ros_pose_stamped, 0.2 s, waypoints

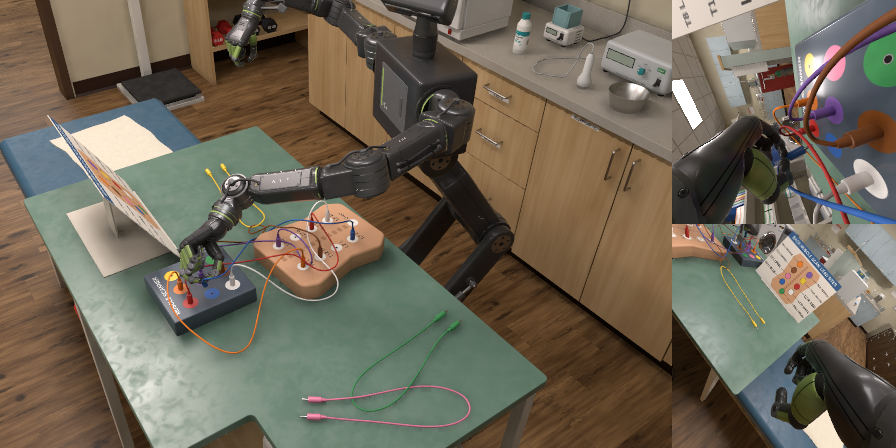R 403 -429 1109, -1 1 -100, 81 58 0, 11, tips 17 28 107, 17 66 108, 6 43 74, -10 40 66, -21 39 60. L 712 387 1010, 11 84 -53, -99 13 0, 0, tips 17 -37 107, 20 -52 108, 7 -45 62, -10 -43 56, -22 -42 50. Base. Camera 806 1437 1989, -28 -73 -62, -94 35 1
right_pose: {position: {x: 0.4034, y: -0.4290, z: 1.1090}, orientation: {x: -0.457, y: -0.889, z: -0.003, w: 0.005}}
right_gripper: {position: 0.0113}
right_thumb: {thumb_x: 0.0172, thumb_y: 0.0284, thumb_z: 0.1067}
right_index: {index_x: 0.0175, index_y: 0.0660, index_z: 0.1077}
right_middle: {middle_x: 0.0061, middle_y: 0.0434, middle_z: 0.0740}
right_ring: {ring_x: -0.0099, ring_y: 0.0404, ring_z: 0.0663}
right_little: {little_x: -0.0210, little_y: 0.0391, little_z: 0.0596}
left_pose: {position: {x: 0.7123, y: 0.3867, z: 1.0095}, orientation: {x: -0.578, y: 0.658, z: 0.319, w: 0.362}}
left_gripper: {position: 0.0000}
left_thumb: {thumb_x: 0.0170, thumb_y: -0.0369, thumb_z: 0.1067}
left_index: {index_x: 0.0200, index_y: -0.0515, index_z: 0.1084}
left_middle: {middle_x: 0.0066, middle_y: -0.0454, middle_z: 0.0624}
left_ring: {ring_x: -0.0100, ring_y: -0.0434, ring_z: 0.0556}
left_little: {little_x: -0.0220, little_y: -0.0419, little_z: 0.0505}
base: {forward: 0.0000, left: 0.0000, turn_left: 0.000}

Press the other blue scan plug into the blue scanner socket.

right_pose: {position: {x: 0.4037, y: -0.4297, z: 1.1085}, orientation: {x: -0.456, y: -0.890, z: -0.001, w: 0.003}}
right_gripper: {position: 0.0122}
right_thumb: {thumb_x: 0.0171, thumb_y: 0.0281, thumb_z: 0.1064}
right_index: {index_x: 0.0171, index_y: 0.0665, index_z: 0.1077}
right_middle: {middle_x: 0.0058, middle_y: 0.0438, middle_z: 0.0735}
right_little: {little_x: -0.0212, little_y: 0.0392, little_z: 0.0595}
left_pose: {position: {x: 0.7132, y: 0.3869, z: 0.9978}, orientation: {x: -0.567, y: 0.667, z: 0.313, w: 0.368}}
left_thumb: {thumb_x: 0.0185, thumb_y: -0.0442, thumb_z: 0.1027}
left_index: {index_x: 0.0211, index_y: -0.0440, index_z: 0.1036}
left_ring: {ring_x: -0.0102, ring_y: -0.0436, ring_z: 0.0555}
left_little: {little_x: -0.0216, little_y: -0.0419, little_z: 0.0504}
base: {forward: -0.0001, left: 0.0005, turn_left: 0.000}
